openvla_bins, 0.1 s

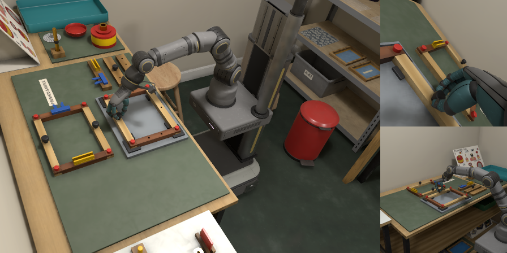R -260 -44 1290, -13 69 71, -77 38 -51, 15, tips 13 25 104, 21 52 105, 5 54 105. Base. Camera 985, 13 -69 -71

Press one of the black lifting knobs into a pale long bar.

128 129 129 128 128 128 1 128 128 128 128 128 128 128 128 128 128 128 128
